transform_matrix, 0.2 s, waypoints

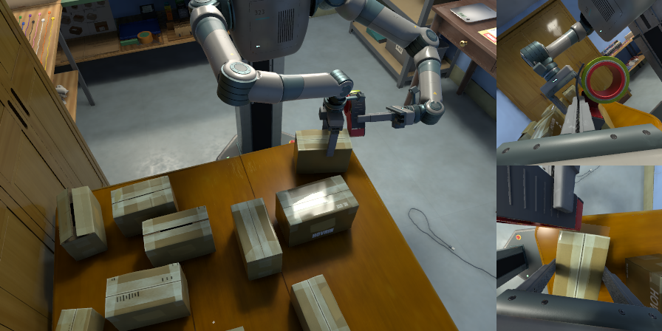R 489 90 120, 0 -1 -100, 97 -26 0, 103. L 478 211 190, -20 -98 -1, -84 18 -52, 3. Base. Camera 1297 -395 1085, -63 14 -77, 27 96 -4
right matrix: 0.257 0.966 0.000 0.489 0.966 -0.257 -0.010 0.090 -0.010 0.002 -1.000 0.120; gripper: 0.103
left matrix: -0.510 -0.836 -0.203 0.478 0.099 0.177 -0.979 0.211 0.854 -0.520 -0.007 0.190; gripper: 0.003
base: 0.000 0.000 0.000

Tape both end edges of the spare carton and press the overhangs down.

right matrix: 0.264 0.965 0.000 0.490 0.965 -0.264 -0.005 0.093 -0.005 0.002 -1.000 0.121; gripper: 0.100
left matrix: -0.508 -0.838 -0.200 0.514 0.109 0.169 -0.980 0.199 0.854 -0.520 0.005 0.191; gripper: 0.000
